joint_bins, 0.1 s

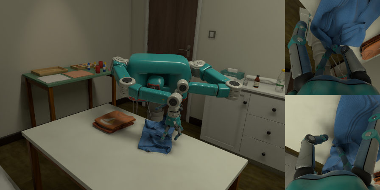R joints 85 4 -71 57 77 -86 -158, 481 72 29, 2 0 -100, -68 -74 -2, 31, tips 0 -23 123, 95 0 110, 0 22 123, -95 0 109. L joints 70 45 -68 129 -99 74 69, 308 61 73, -6 -33 -94, 89 -44 9, 0, tips 0 4 123, 76 0 121, 0 -8 121, -85 0 118. Torso joints 372. Base. Camera 1594 -90 655, -94 -1 -33, -2 100 3

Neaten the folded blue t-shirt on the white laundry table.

129 127 129 126 129 127 127 62 128 128 128 128 128 128 128 128 128 128 128 128 128 128 128 128 128 128 128 0 128 128 128 128 128 128 128 128 128 128 128 128 128 128 128 128
